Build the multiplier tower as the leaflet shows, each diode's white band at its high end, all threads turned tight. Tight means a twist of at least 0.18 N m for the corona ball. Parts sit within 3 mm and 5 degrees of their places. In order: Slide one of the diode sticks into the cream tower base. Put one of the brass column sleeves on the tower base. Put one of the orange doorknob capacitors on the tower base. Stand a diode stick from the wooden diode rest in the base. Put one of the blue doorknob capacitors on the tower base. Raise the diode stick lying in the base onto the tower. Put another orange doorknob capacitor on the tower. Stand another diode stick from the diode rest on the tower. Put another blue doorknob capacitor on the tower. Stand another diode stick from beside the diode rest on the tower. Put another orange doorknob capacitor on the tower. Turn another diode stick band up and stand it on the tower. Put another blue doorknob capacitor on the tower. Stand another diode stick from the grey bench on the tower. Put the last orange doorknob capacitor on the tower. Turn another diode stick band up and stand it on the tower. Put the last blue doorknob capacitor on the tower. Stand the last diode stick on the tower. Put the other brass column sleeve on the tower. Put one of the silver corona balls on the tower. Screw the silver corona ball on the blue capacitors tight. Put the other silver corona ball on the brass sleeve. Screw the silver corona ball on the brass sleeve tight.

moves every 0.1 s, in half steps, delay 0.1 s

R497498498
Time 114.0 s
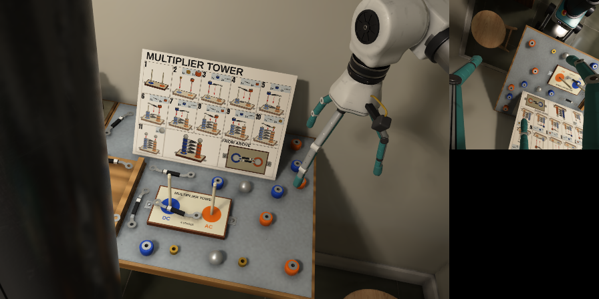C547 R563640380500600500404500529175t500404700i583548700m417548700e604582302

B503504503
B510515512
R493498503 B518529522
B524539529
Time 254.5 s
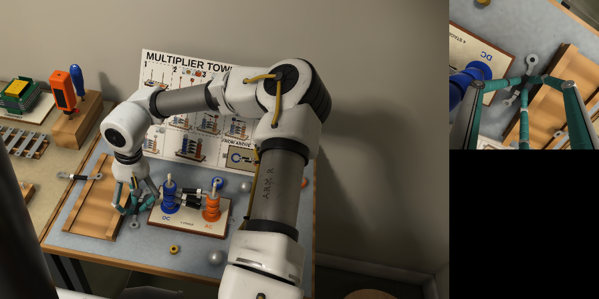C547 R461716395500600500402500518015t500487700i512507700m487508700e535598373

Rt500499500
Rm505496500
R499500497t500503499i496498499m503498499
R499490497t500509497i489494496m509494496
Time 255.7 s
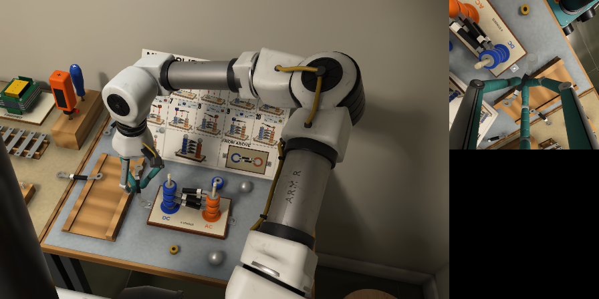C547 R464690395496600502404496471005t500487699i505505698m496505698e545590366

R590416489514392505500i490487494m512486493
R608436487514392505500
R621450486515396503500t500517494m511485493
R624464485513406502500
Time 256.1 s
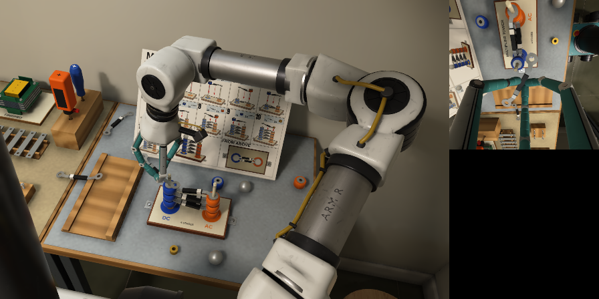C547 R478677393490599505437498422005t500487699i505504698m496505698e564590356

R616478487512418501500
R584498490510440500500i491487495m510485494e577538441
R551516493506460499500e546526464
R521520495504478498500e524516483
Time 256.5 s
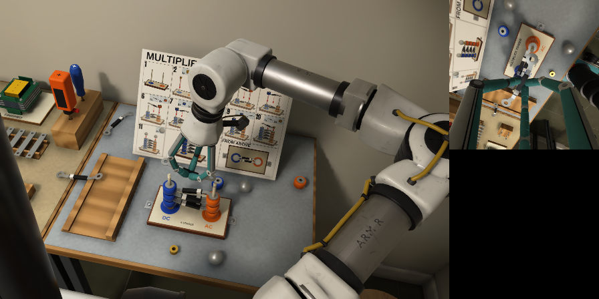C547 R496674392486599507475503403005t500487699i505504698m495504698e582597344

R505516496
Ri492487495m509485494
R498502499
hold
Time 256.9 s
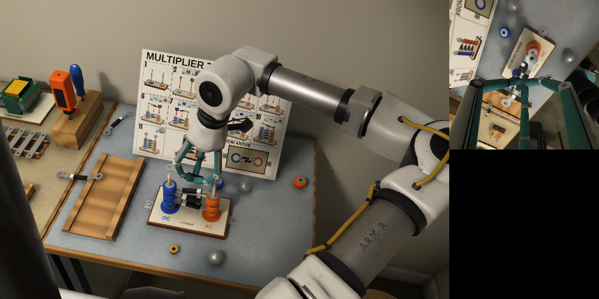C547 R497676391486599507481504402005t500487699i505504698m495504698e584598342

Rt500518493i493487495m509484494
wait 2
R497500498503500499500i494487495m508485494
R496504495
R496506495
R496508495503500499500
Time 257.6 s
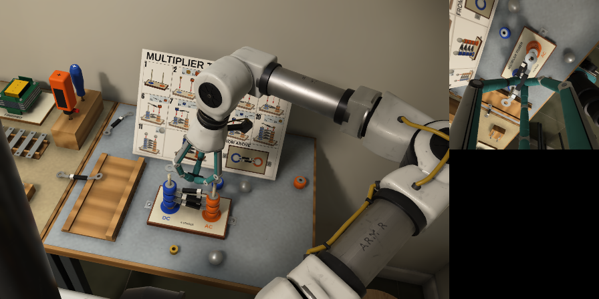C547 R497677391486599508481505402005t500486699i506503698m495503698e584598342

R498510496i495487496m507485494
R497512498
R497512498
R498512499
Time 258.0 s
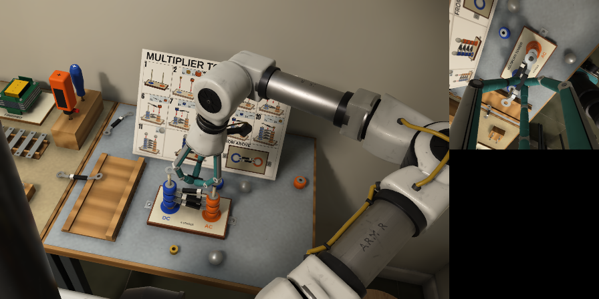C547 R497679391486599509481506402005t500486699i506503698m495503698e584599342

hold
hold
hold
hold
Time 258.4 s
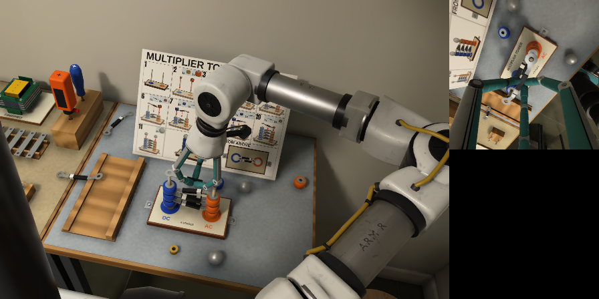C547 R497680391486599509481506402005t500486699i506503698m495503698e585600343

R497492498
R495486497
R495484497
hold
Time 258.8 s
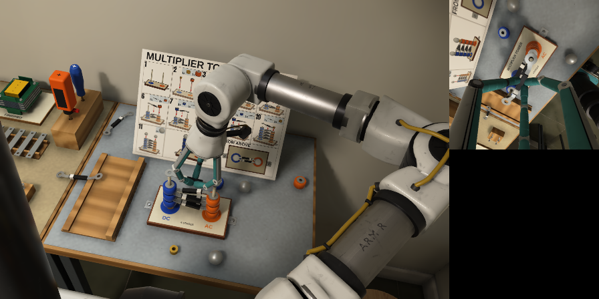C547 R497680391486599509481506402005t500486699i506503698m495503698e584599342

R497496498
R498502499
R498508499
R498510499t499520493i496487496
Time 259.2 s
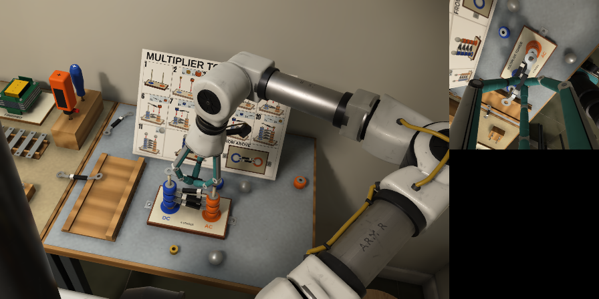C547 R497679391486599509481506402005t500486699i506503698m495503698e584599342

hold
hold
hold
hold
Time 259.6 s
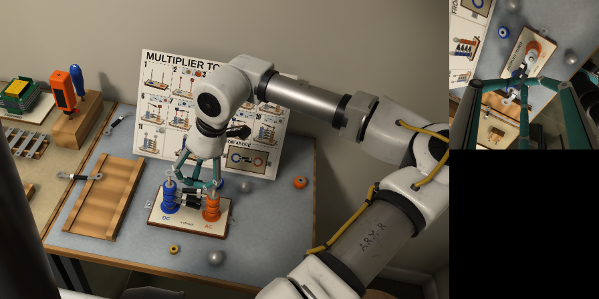C547 R497680391486599509481506402005t500486699i506503698m495503698e585600343

R497504498
R497510498
R497514498
R498516499
hold
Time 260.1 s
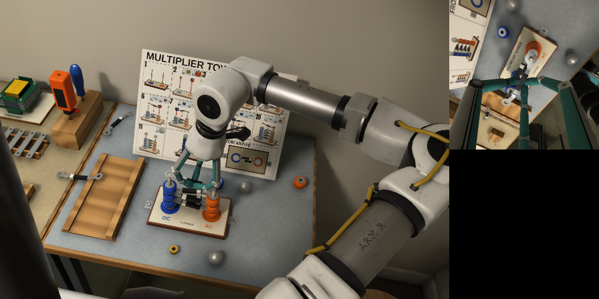C547 R497682391486599509481506402005t500486699i506503698m495503698e585600343

hold
hold
hold
R499490497t499521492
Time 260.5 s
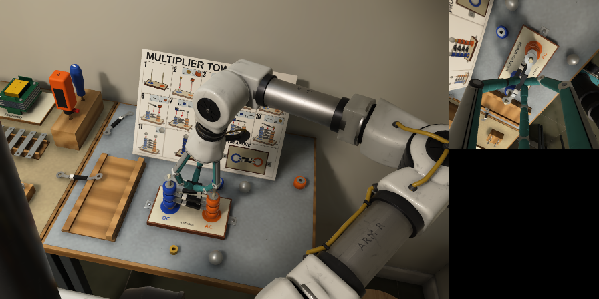C547 R497683391486599509481506402005t500486699i506503698m495503698e585601343

R499482497
R499480497
hold
R498498499
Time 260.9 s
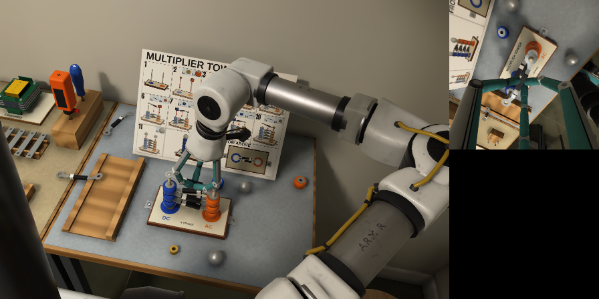C547 R497682391486599509481506402005t500486699i506503698m495503698e585601343

R498506499
R497512498
R497512498
hold
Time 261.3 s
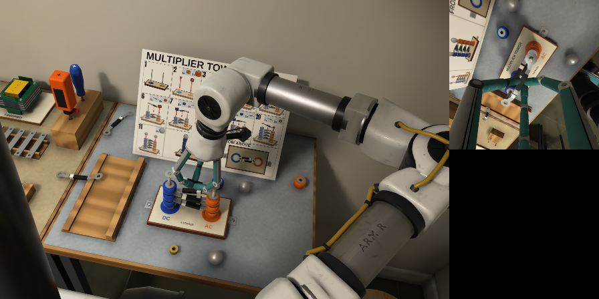C547 R497682391486599509481506402005t500486699i506503698m495503698e585601343

R498504499
hold
hold
R498490499
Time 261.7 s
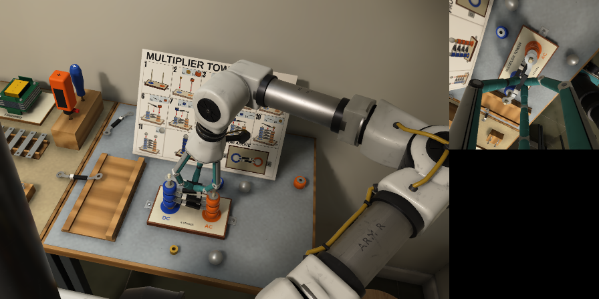C547 R497683391486599509481506402005t500486699i506503698m495503698e585601343

R497482498
R497480498
hold
R497496498
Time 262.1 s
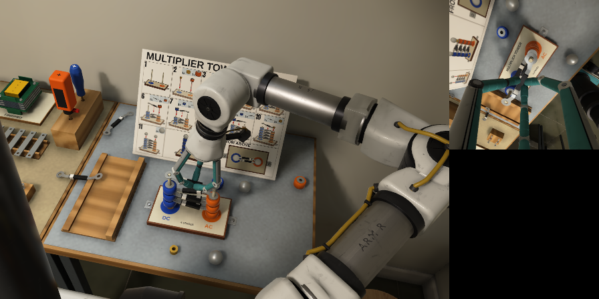C547 R497682391486599509481506402005t500486699i506503698m495503698e585601343

R498506499
R498512499e501502498
R497512498
R497508498
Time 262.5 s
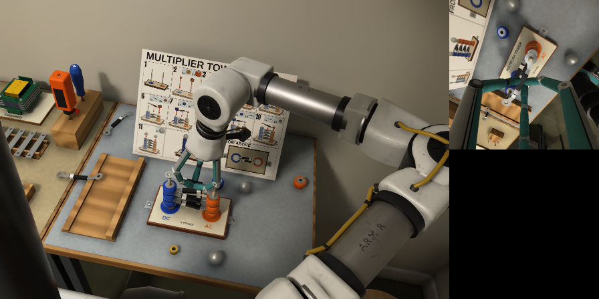C547 R497682391486599509481506402005t500486699i506503698m495503698e585601343

hold
hold
hold
hold
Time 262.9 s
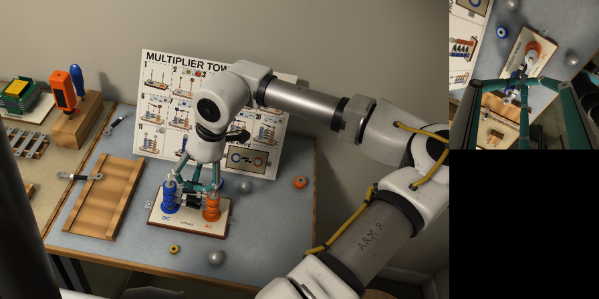C547 R497683391486599509481506402005t500486699i506503698m495503698e584600343

hold
R497490498
R497482498
R497480498
hold
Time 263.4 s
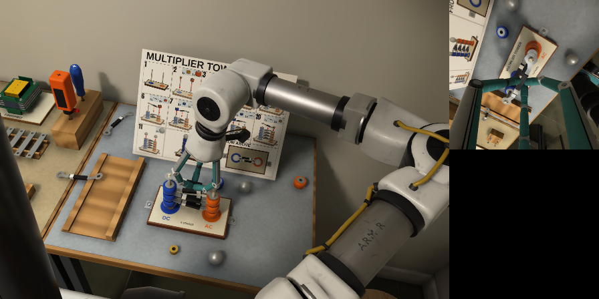C547 R497682391486599509481506402005t500486699i506503698m495503698e584600343

R498496499
R498506499
R498512499
R497512498
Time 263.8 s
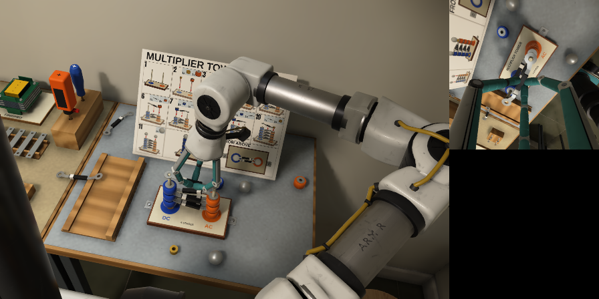C547 R497682391486599509481506402005t500486699i506503698m495503698e584600343

R497508498
R497504498
hold
hold
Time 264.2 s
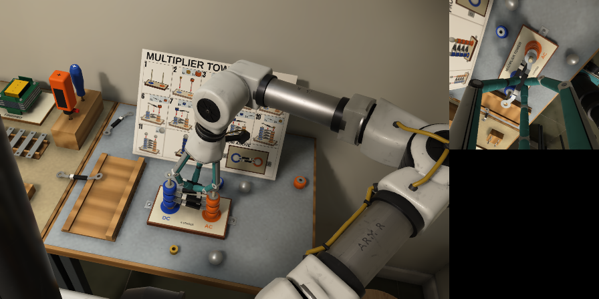C547 R497683391486599509481506402005t500486699i506503698m495503698e584601343

hold
R498494499
R498488499
R498482499
R497478498
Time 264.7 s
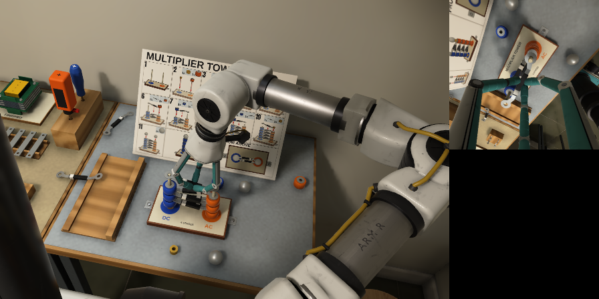C547 R497683391486599509481506402005t500486699i506503698m496503698e585601343

R497474498
R497474498
R498474499
R498476499
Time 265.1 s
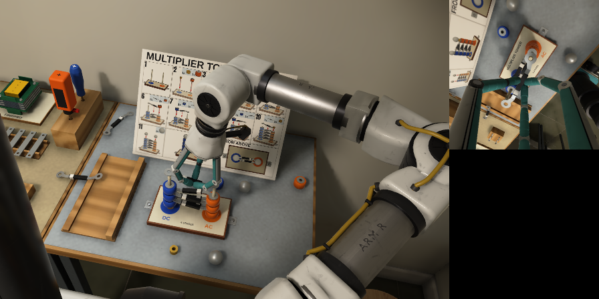C547 R497680391486599509481506402005t500486699i506503698m496503698e584599342

R498482499
hold
R497494498
hold
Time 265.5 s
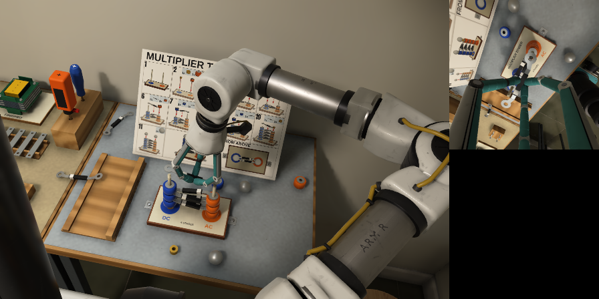C547 R497677391486599509481506402005t500486699i506503698m496503698e584598342

hold
hold
R496500499499504494500
R494504501498506489500
R494506501498506489500
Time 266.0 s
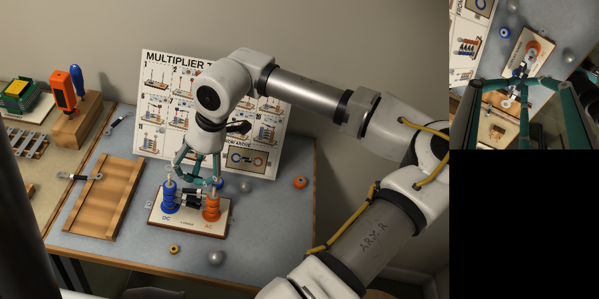C547 R497677391488599509481506402005t500486699i506503698m496503698e584598342

R496508499
R497510498
R498512499
R498512499
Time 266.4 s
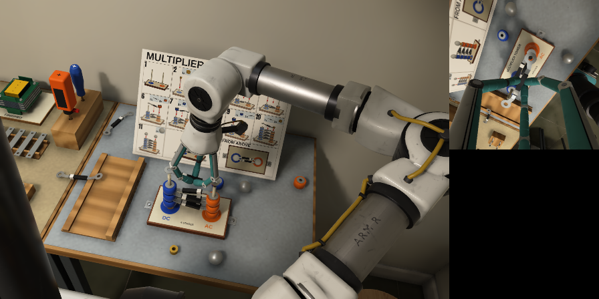C547 R497678391492599508479506403005t500486699i506503698m496503698e581597345

R497512498
R497508498
hold
hold
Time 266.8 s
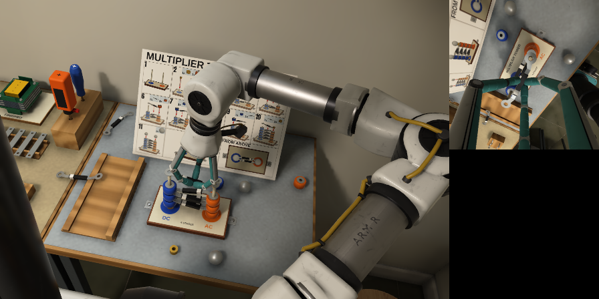C547 R497680391492599508479506403005t500486699i506503698m496503698e581598345

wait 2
R498504499
R498508499
R498514499
R497514498
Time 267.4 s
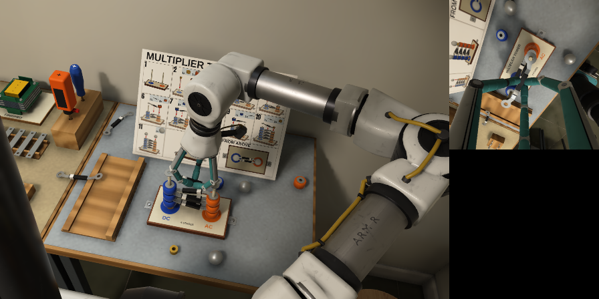C547 R497681391492599508479506402005t500486699i506503698m496503698e581598345

R497510498
hold
hold
hold
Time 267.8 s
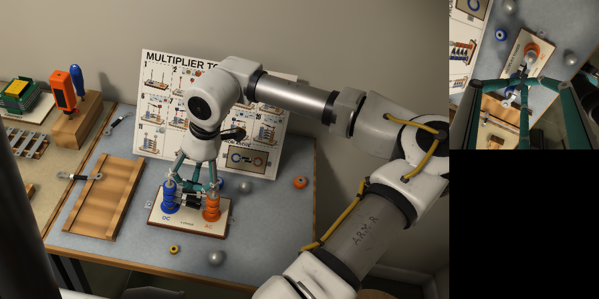C547 R497683391492599508479506402005t500486699i506503698m496503698e581599346

R498500499
R498504499
R498510499
R497514498e503504499
R497512498
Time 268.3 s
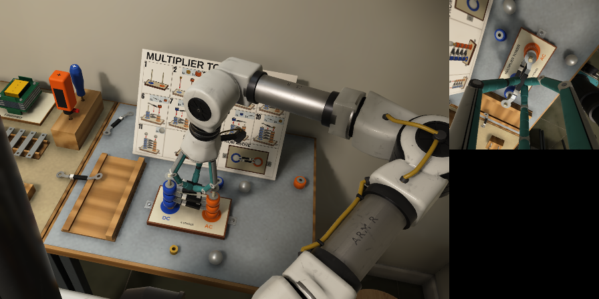C547 R497684391492599508479506402005t500486699i506503698m496503698e581599346

hold
hold
hold
hold
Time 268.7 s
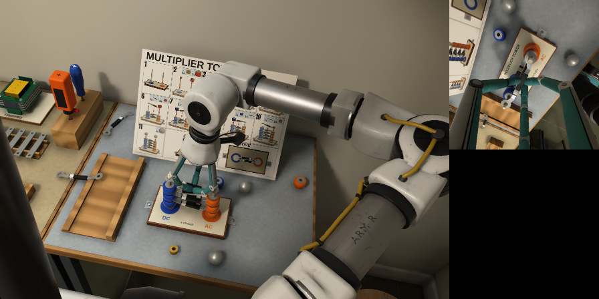C547 R497686391492599508479506402005t500486699i506503698m496503698e581599346

R498514499t499521492i495487496m507486495
R498528499
R497534498
R497528498
hold
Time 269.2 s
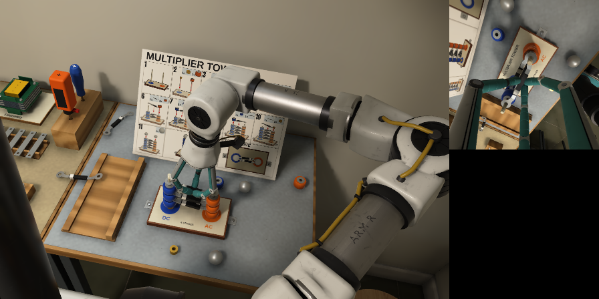C547 R497690391492599508479506402005t500486699i506503698m495503698e581601347

hold
hold
hold
R498498499
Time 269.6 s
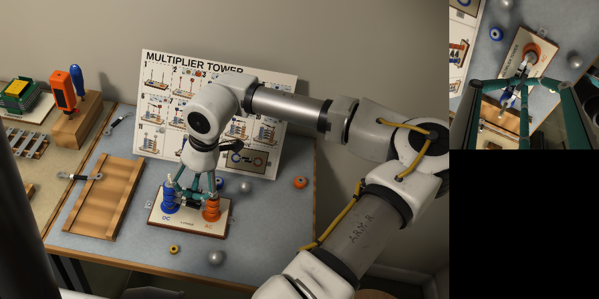C547 R497692391492599508479506402005t500486699i506503698m495503698e581602348

hold
Rt500516494i495492497m506491496
R498500499t500505498i499497499m502496499
Rt500499500i501500500m499500500
Rt500499500i501500500
R498494499t500499500i502501500m498501500
R498484499t500498500i503501500m497501500
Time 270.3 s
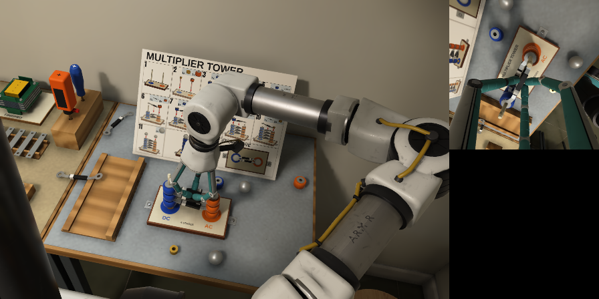C547 R497692391492599508479506402008t500484699i507504698m495505698e581602348

R498466499t500495500i507504500m492504500
R498432499t500489500i513507501m486507501
R504404501498498499500t500485500i516509501m483509501e503464478
R531392514t500483500i516510501m482509501e514466466
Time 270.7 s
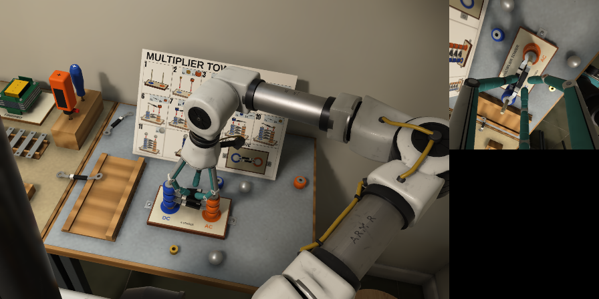C547 R497688391492599508479506402025t500477699i515508698m486509698e581601347

R564404527498496496500t500490500i511507500e525474456
R596450541498496496500t500498500i506504500
R619500550496496495500
R628542554496496495500m499501500
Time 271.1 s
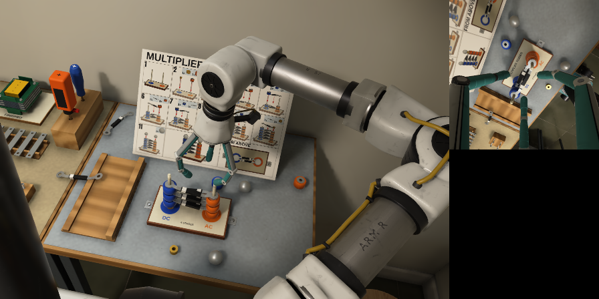C547 R505673395493599507480506402061t500462699i531518699m469518699e584596341

R633564554495494494500
R633570554496494495500
R633574554496494495500
R633574554497496493500e522544486
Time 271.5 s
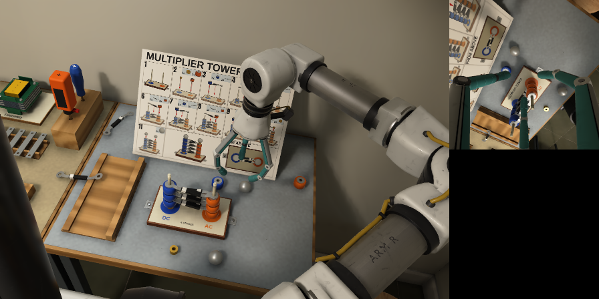C547 R526681404495600504483503401061t500463699i532519699m468518699e591604336

R631574556497496493500e515538493
R630574555497496493500
R630574555497496493500
R625570551499496494500
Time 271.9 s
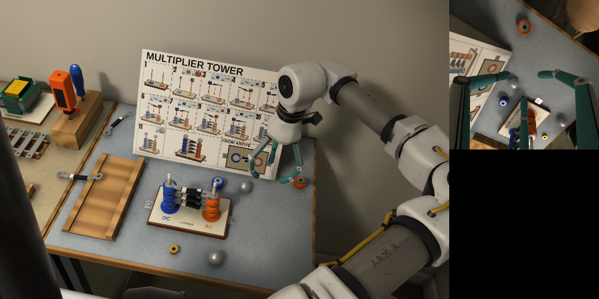C547 R548693413497600501486501401061t500463699i532519699m468518699e594610335

R612564545498496496500
R587548535
R561532525
R533516513
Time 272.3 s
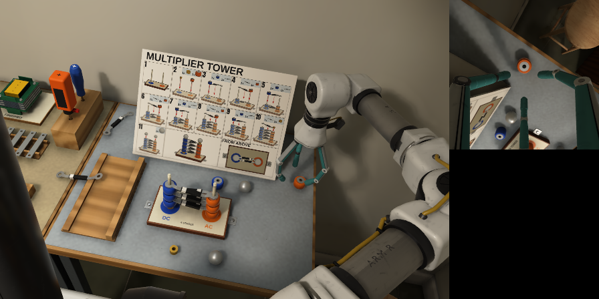C547 R567704420499600499488499401061t500463699i532519699m468518699e594617336

R514506505
hold
R498498499501500498500
hold
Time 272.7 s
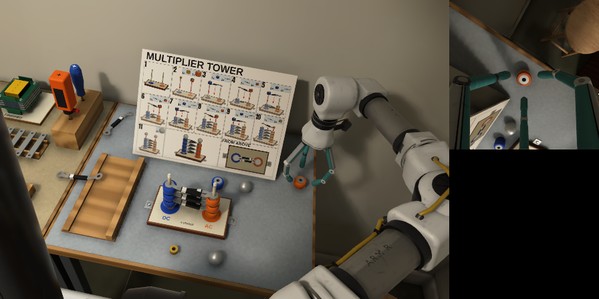C547 R572707422499600500488500401061t500463699i532519699m468518699e594618337

R497496498
hold
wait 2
R498494499
hold
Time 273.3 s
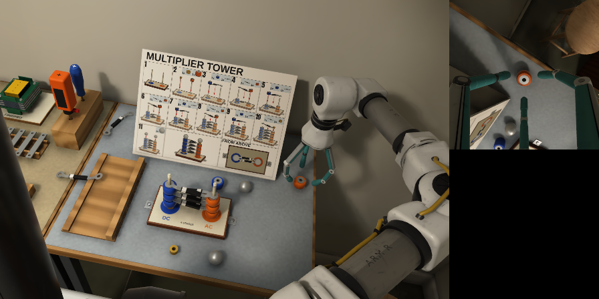C547 R571707422500600500488500401061t500463699i532519699m468518699e594618337

hold
hold
R497498498
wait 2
R499512497t500504500i496498500m504498500
R499524497
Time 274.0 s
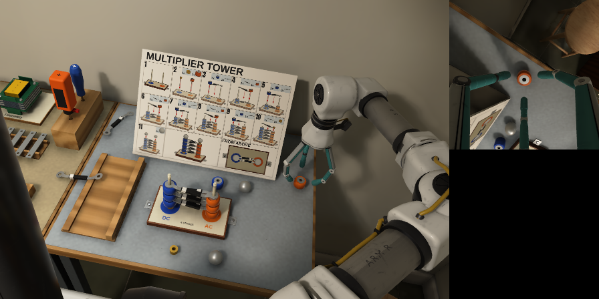C547 R571707422500600500488500401061t500463699i532519699m468518699e594618337

R499534497t500504500i496498500m504498500
R498534499t500504500i496498500m504498500
R498528499t500504500i496497500m504498500
R498520499t500504500i496497500m504498500
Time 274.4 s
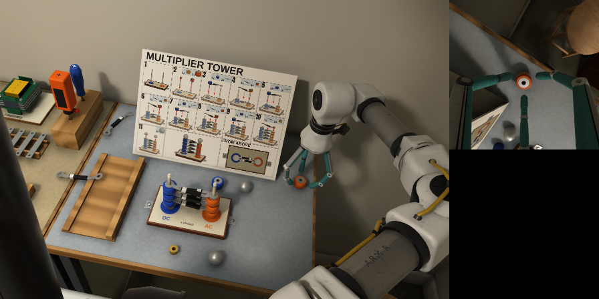C547 R572711422500600500488500401050t500468699i527516699m473516699e594620337

Rt500504500i496498500m504498500
Rt500504500i496498500m504498500
Rt500504500i496498500m504498500
R497498498t500504500i497498500m503498500
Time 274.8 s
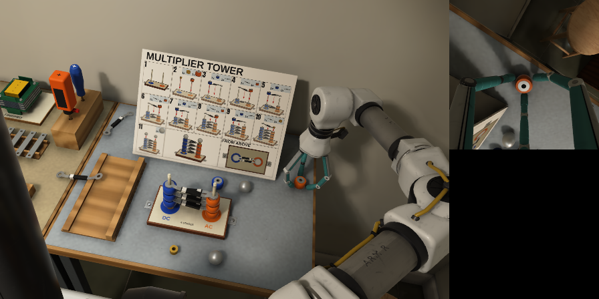C547 R572714422500600500488500401038t500474699i522513699m478513699e594621338

Rt500504500i497498500m503497500
Rt500504500i497498500m503498500
R497494498t500499500i496498500m504498500
R495482497t500502499i498499499m502499499
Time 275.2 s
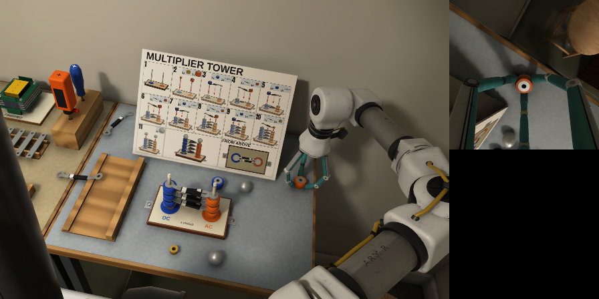C547 R572714422500600500488500401030t500478699i518511699m481511699e594621338

R489466495t500506498i493496497m507495497e499482497
R465442484500498500500t500511497i488493496m512493496
R437424469t500511497i487493496m513492496
R405414452500496500500
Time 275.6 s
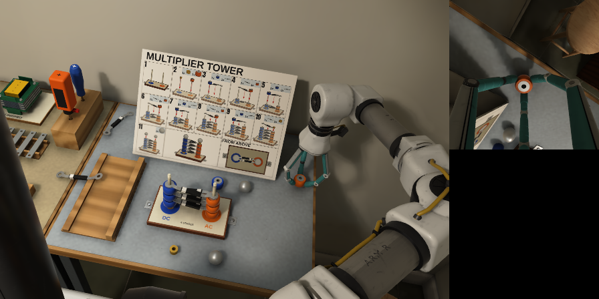C547 R570710422500600500489500401028t500479699i517510699m482510699e594619337

R383412442500494500500m513492495
R371412434498492499500
R367414433498492499500
R365414432498492499500e483454508
